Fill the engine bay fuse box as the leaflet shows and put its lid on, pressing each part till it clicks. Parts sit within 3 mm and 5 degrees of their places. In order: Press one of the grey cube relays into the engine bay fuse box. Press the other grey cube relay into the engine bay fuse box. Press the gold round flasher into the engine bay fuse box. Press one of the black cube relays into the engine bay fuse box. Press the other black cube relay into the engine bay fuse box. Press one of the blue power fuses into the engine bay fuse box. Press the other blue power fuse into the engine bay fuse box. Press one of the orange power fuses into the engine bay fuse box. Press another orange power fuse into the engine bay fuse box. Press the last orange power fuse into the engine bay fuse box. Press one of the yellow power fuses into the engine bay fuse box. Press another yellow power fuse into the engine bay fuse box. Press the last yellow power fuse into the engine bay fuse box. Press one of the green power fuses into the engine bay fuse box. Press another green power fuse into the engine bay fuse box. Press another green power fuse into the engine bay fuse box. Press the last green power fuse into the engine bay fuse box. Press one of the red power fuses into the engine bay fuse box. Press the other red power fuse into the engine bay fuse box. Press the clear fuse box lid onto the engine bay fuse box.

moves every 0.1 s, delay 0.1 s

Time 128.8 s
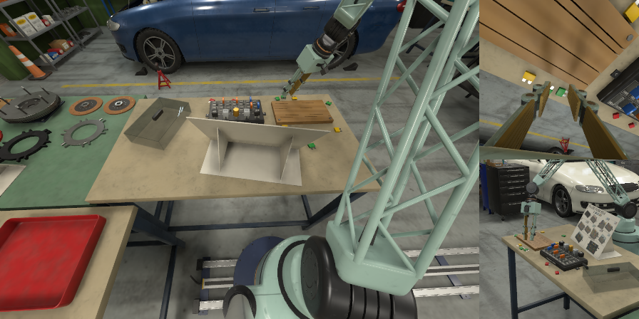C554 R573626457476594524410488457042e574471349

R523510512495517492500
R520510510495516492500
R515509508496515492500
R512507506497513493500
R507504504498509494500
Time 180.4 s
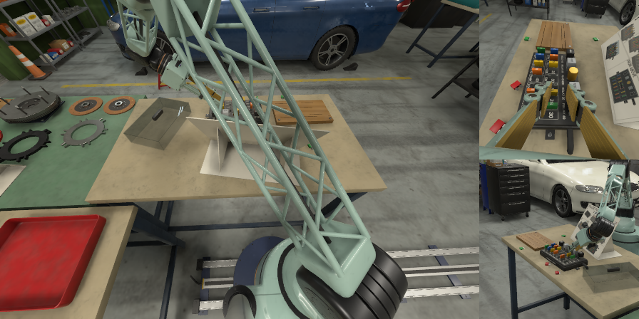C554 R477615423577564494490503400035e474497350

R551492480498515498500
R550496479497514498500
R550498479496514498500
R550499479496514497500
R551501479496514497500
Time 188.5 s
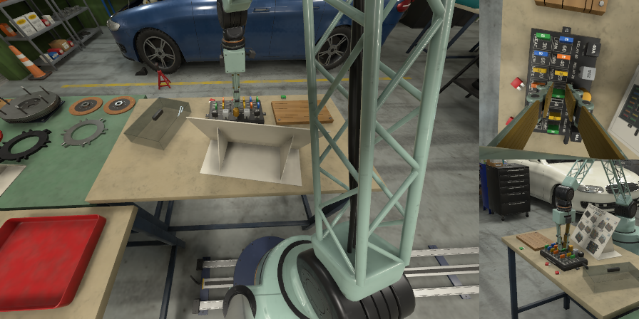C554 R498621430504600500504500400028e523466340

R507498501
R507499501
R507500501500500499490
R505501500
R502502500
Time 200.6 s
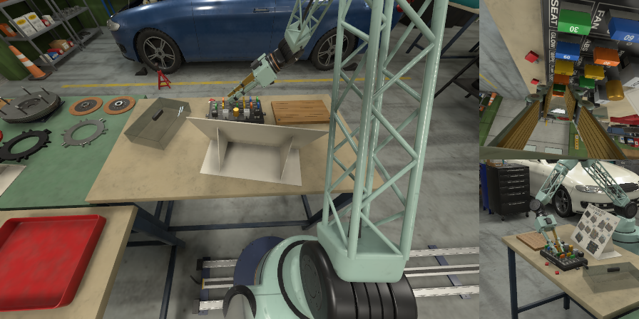C554 R492624443424565497504500400028e554483364

R501502500
R501499500
R501498499
hold
hold
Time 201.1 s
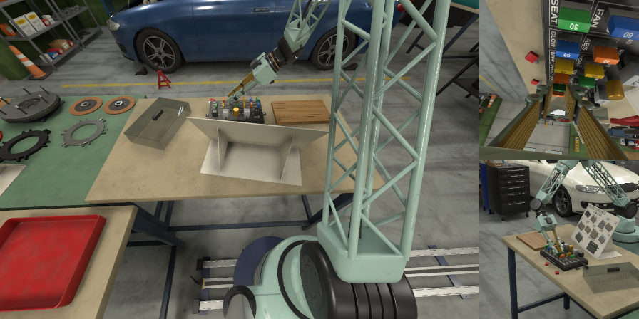C554 R491624442425566498504501400028e554482363

R501498500500500500510
R501498500500500500507
hold
hold
R500495500500499499500
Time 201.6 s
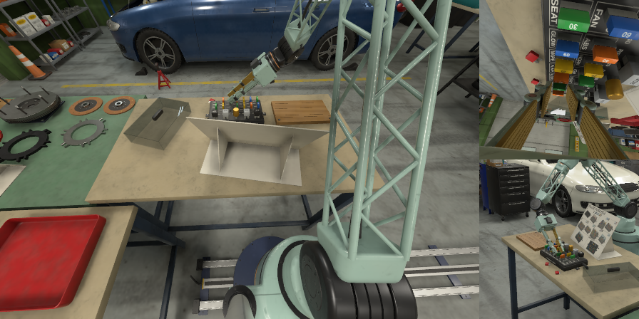C554 R492623442425566498504500400035e554482363

R500484500
R500477502501496498500
R501477504502491496500
R500482507503487494507
R501485509504485492500
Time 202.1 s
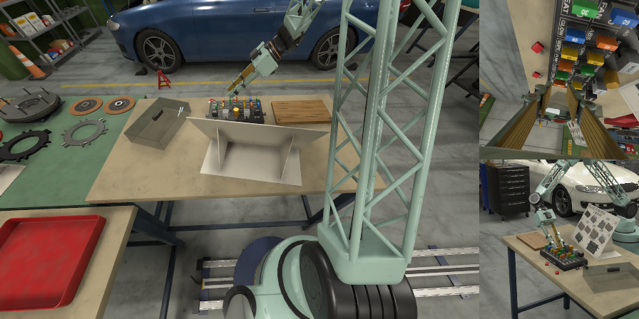C554 R492614444430571491515503401035e552479360

R501490512504484492500
R501495514504484492500
R501500515504485493500
R500504515504485493500
R501509517504485492500
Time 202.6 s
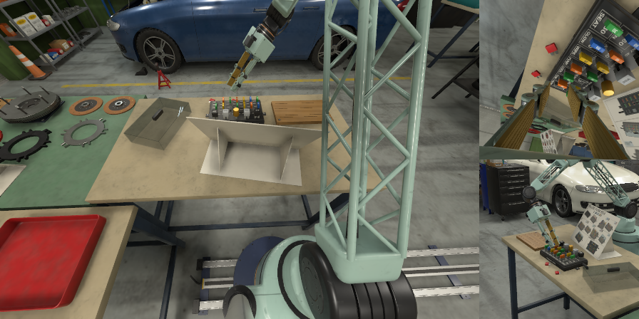C554 R493611451445581479543506410042e545485366

R501513517504485492500
R501516516504485493500
R501520515504484493500
R501524514505485492500
R500527513505485492500
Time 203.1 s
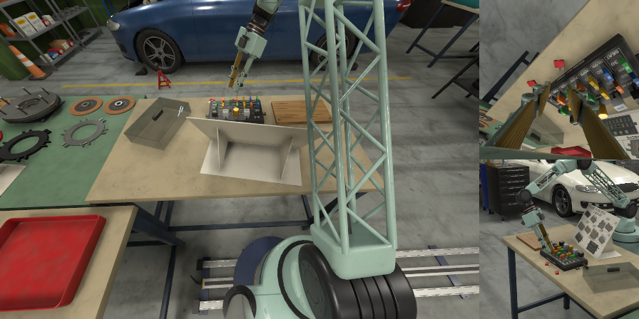C554 R494619460464589472567504426042e537498375

R501526510505486492500
R500525508504488493500
R499519504504491495500
R500516503503494496500
R500509501502496498500
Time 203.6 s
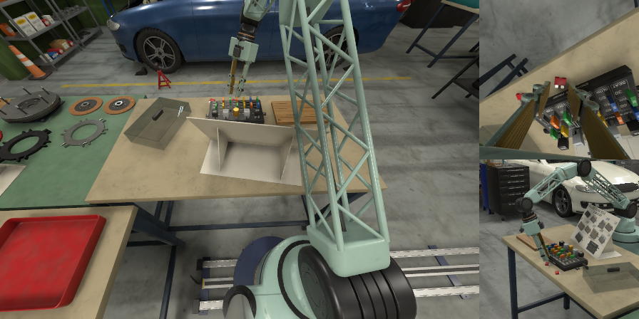C554 R494631463478593471581500441042e530506380

hold
hold
R500500500
hold
R500504500
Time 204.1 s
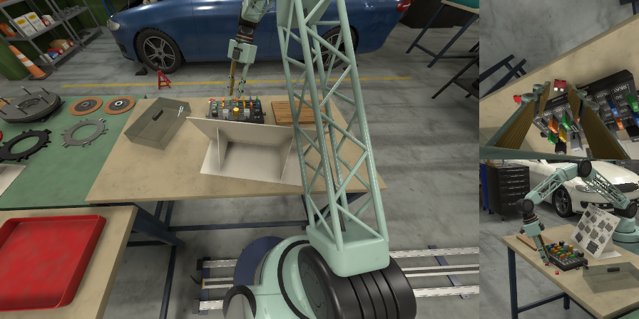C554 R494632463480594472582501442042e530506380

R500509500
R500513500
R500512500
R501509500
R501506500
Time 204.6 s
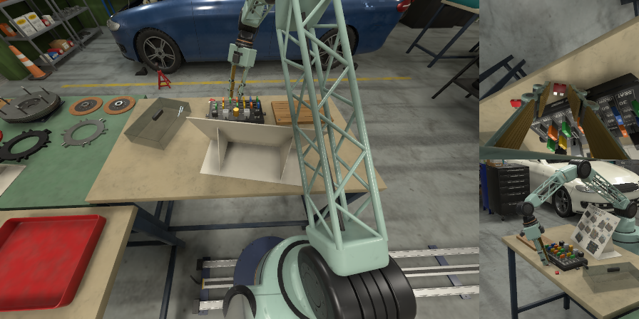C554 R494637463479594472582500442042e529508382

R500504500
hold
R500501500500500499480
hold
R499501500
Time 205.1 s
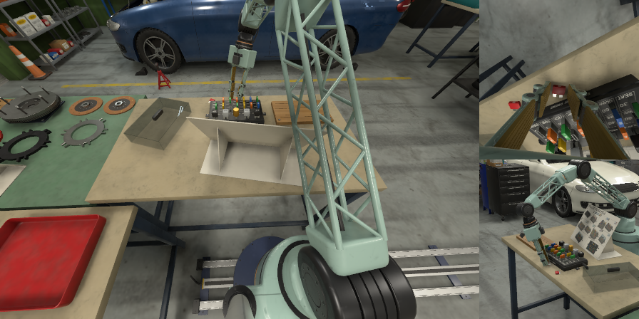C554 R495638463480594472582500442029e529508382

hold
R500499500
R499491499501502499500
R498482499502503496500
R496475497505506492500
R494475495507509488500
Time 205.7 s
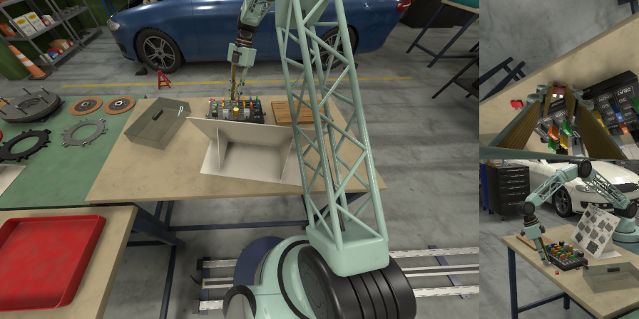C554 R494633463482595474580498439028e527502378

R491475491508510486500
R489476491508510485500
R488477490507510485500
R486478489507511484500
R485480487507511484500
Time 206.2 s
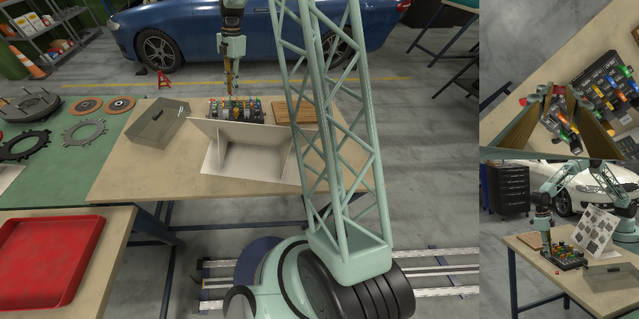C554 R489620459502599489565490424028e516488363

R484482487508510484500
R484485487507510485500
R483487486507511485500
R483490486507511485500
R483493486507511484500
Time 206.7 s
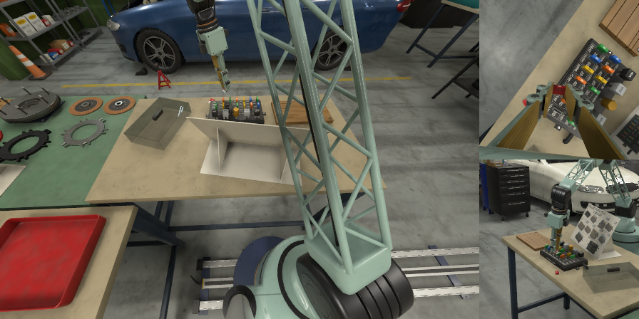C554 R481612452526597500545488412028e502483353

R484496487507511484500
R484499487507511485500
R485502488507511485500
R487505489507511484500
R489509490507511484500
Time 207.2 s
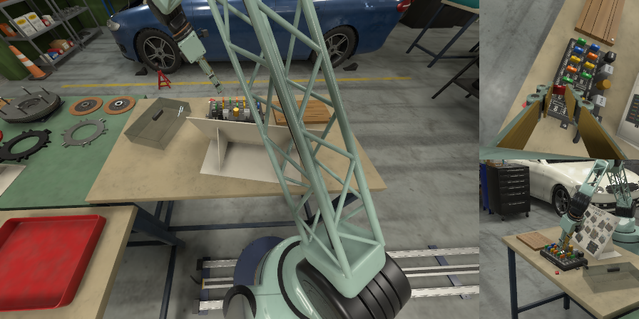C554 R472610445550586505523492403028e486490351

R490512491507511485500
R492513493506510486500
R495515495505508488500
R498516498503505492500
R499515499
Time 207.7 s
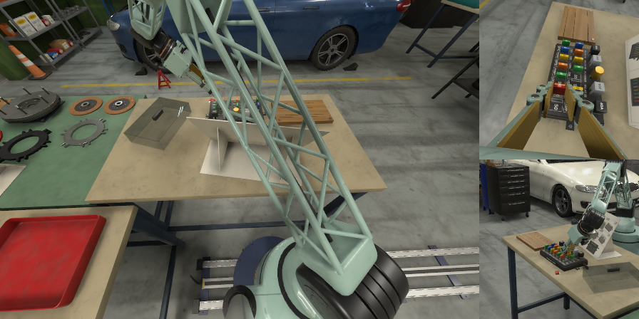C554 R468617441569572503505500400028e472504354

R500509500
hold
hold
R500500500
R500501500
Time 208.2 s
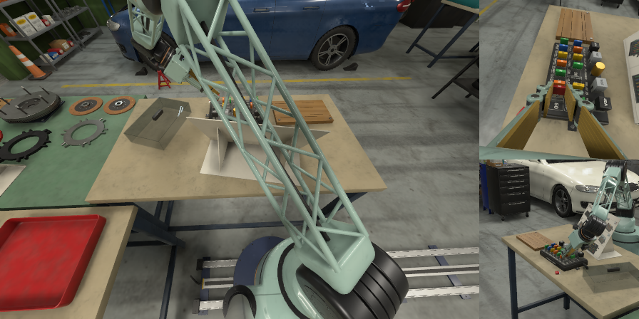C554 R468620441570571503504500400028e472505355

R500504500
R500506500
R500507500
R499505500
R497503500
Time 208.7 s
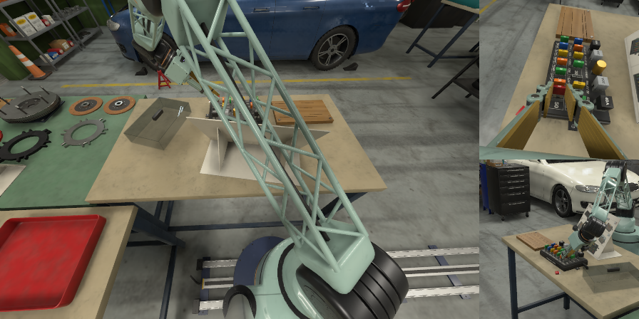C554 R468622441570571503504500400028e471506356

R495503500500500500500
R493502500
R492502499
R493502499
R493502499500500501490
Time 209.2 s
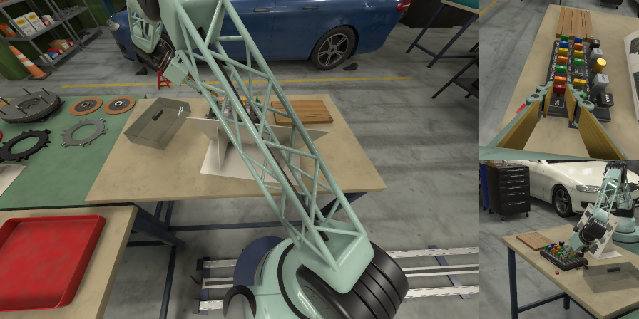C554 R466622441571570503504500400029e469508356

R495503500
R497504500
R499506500
R499507500
R500510500
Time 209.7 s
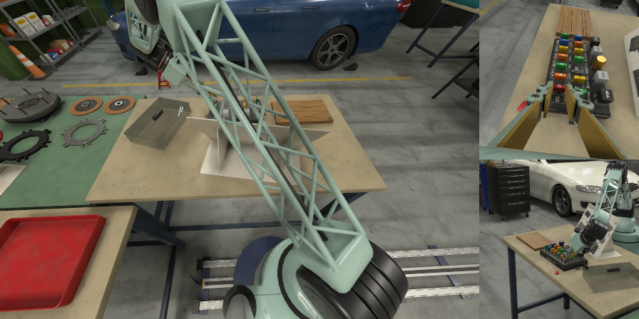C554 R465623441571570503504500400028e468509356

R500513500
R501512500
hold
hold
R501504499
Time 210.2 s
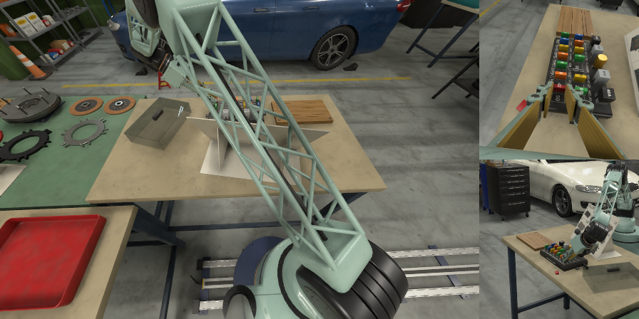C554 R465625442572570503504500400028e468510357

R501499499
R501498499
hold
hold
R500499500500500499510
